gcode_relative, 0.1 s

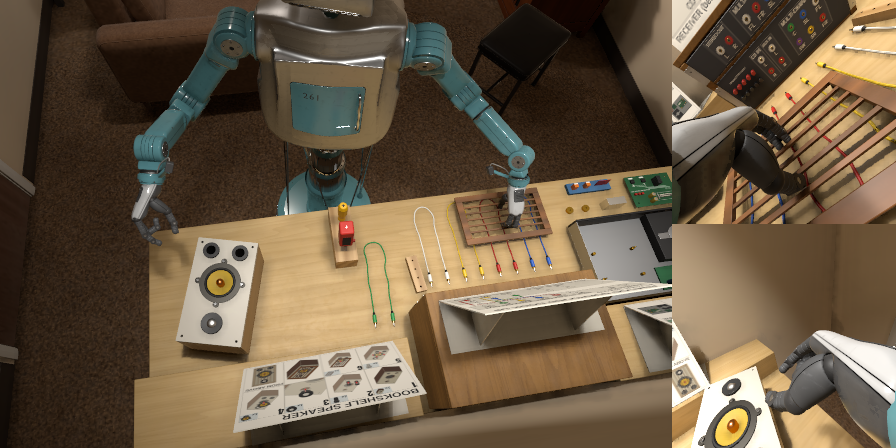R 498 -391 1127, 55 54 -64, 70 -71 0, 20, tips 15 22 124, 16 71 125, 6 43 74. L 242 617 840, 2 1 -100, -98 -22 -2, 48, tips 15 -13 124, 24 -76 125, 6 -76 124. Base. Camera 896 27 2238, -38 1 -92, -6 100 4

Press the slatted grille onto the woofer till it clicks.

T1 G91 G1 X0.0 Y0.0 Z0.0 A0.0 B0.0 C0.0 S19.8
T2 G91 G1 X0.0 Y0.0 Z0.0 A0.0 B0.0 C0.0 S29.7
T2 M100 (thumb) 2.2 -12.6 -8.9
T2 M100 (index) -0.6 10.1 -3.7
T2 M100 (middle) -0.8 9.9 -4.5
